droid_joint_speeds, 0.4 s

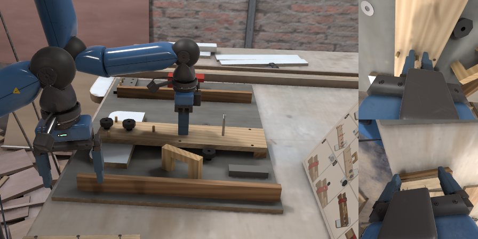R joints -13 -17 133 0 -113 -95, 321 -160 948, 6 1 -100, 95 31 6, 90. L joints 4 3 98 0 -101 6, 455 243 862, 0 0 -100, 18 -98 0, 20. Torso joints 758. Base. Camera 655 -749 1411, -19 87 -46, 98 22 2

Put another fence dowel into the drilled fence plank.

[0.00, 0.00, 0.00, 0.00, 0.00, 0.00, 0.04, 0.13, -0.07, 0.29, 0.00, -0.22, -0.13, 0.79, 0.000, 0.000, 0.000, 0.000]
